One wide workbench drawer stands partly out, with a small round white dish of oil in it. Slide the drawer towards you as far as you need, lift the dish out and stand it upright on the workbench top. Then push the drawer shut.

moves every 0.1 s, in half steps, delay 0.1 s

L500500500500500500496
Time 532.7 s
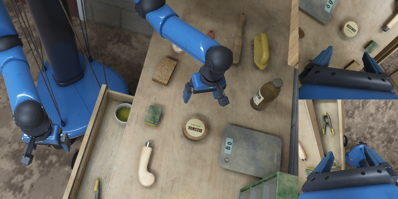C565 R446752324505600494400506505094e408719395 L565744368500600497402500482094e519706432

L490502501498502501500
L477504499496506501485
L453508498492510501500
L428514498488516502479
L411520499486520502500
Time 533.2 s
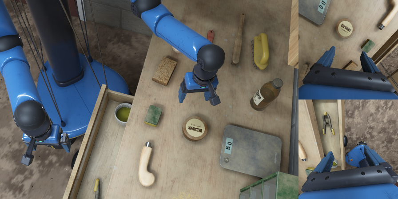C565 R446752324505600494400505505094e408719395 L557745367500600493401499488072e516709434

L403520499484522503488
L401520498484522503500
L403522498484522503487
L403524498484522503500
L401522498484522503488
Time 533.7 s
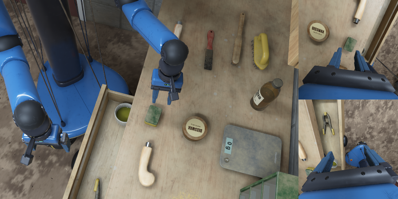C565 R446752324505600494400506505094e408719395 L530751366495598479401497510041e502717447

L401520498483522505500
L400522496483522505487
L403522498484522503500
L401522498484524503492
L403520498482522504500
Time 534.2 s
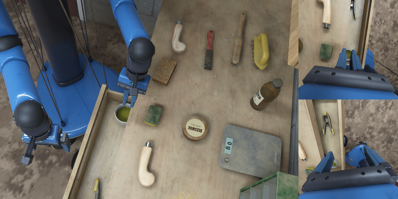C565 R446752324505600494400506505094e408719395 L502758365486593466405497532009e493721460

L409520498484520503495
L426516498489518504500
L449510497490512503500
L474506498494506502500
L491502499
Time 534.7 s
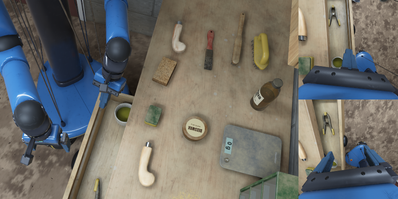C565 R446752324505600494400506505094e408719395 L482762365478588458411500546000e490722468

hold
hold
L501500502
R498504501 L501504502
R498516501e500518500 L500518500e500518500
R500532500e500536500 L500534500e500536500
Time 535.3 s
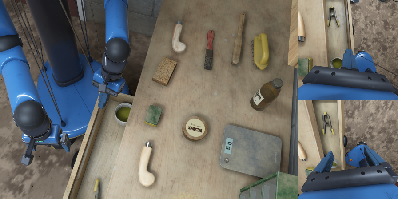C565 R446753324505600494400506505094e408719396 L482763365478588458412500547000e490722469

R502544499e500544500 L500544500e500544500
R502552499e499542503 L500550500e501542502
R500548500e499542503 L500548500e501540502
R498540501e500540500 L500540500e500540500
R498538501e500540500 L500538500e500540500
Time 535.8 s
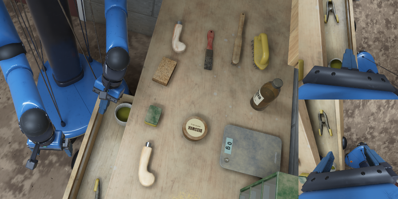C565 R446766324505600494400506505094e408730396 L482776365478588458412500547000e490733469

R501534502e500540500 L500534500e500540500
R501522502e501536497 L500520500e499536498
L500506500
hold
hold
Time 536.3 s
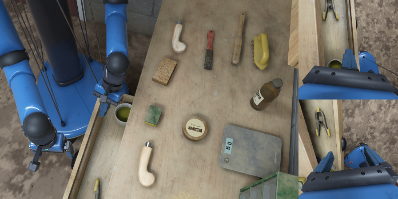C565 R446772324505600494400506505094e408739395 L482782365478588458412500547000e490742469

hold
R500500500
L500506500
L502520499
L504538501500498500500
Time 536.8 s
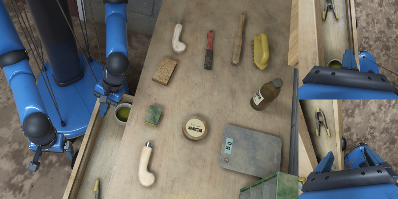C565 R446772324505600494400506505094e408739395 L482783365478588458412500547000e490742469

L505564503500496500500
L507582502500496500500
L507584502
L501572502500498500500
L490552503
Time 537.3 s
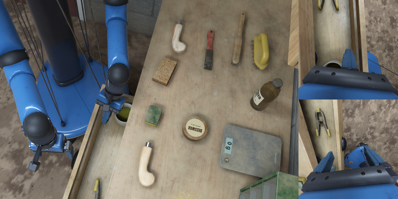C565 R446772324505600494400506505094e408739395 L483803365478588458410499544000e490742469

L483530505
L477512507
L470504510
L461500510
L452500513
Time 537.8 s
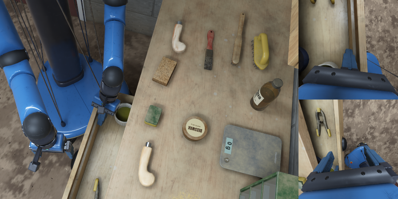C565 R446772324505600494400505505094e408739395 L478809366479588457410500544000e489742470

L446500515500500500500
L448500515
L457500511
L475496508
L489486506
